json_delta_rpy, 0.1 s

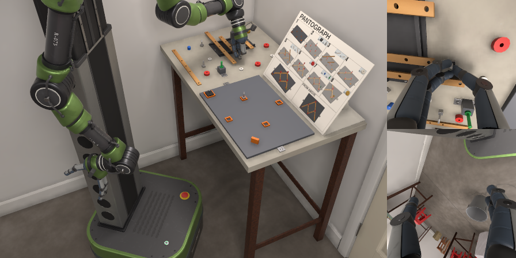R -81 -237 718, -52 -11 -85, 85 -6 -52, 126, tips 0 -75 146, 12 74 147, -12 74 147. L 310 542 829, -1 9 -100, 65 -75 -8, 0, tips 0 8 145, 12 -8 147, -12 -2 146. Base. Camera 608 -1019 1869, -23 69 -69, 96 29 -4

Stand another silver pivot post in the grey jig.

{"left": {"position": {"x": 0.9, "y": 0.2, "z": 5.4}}}
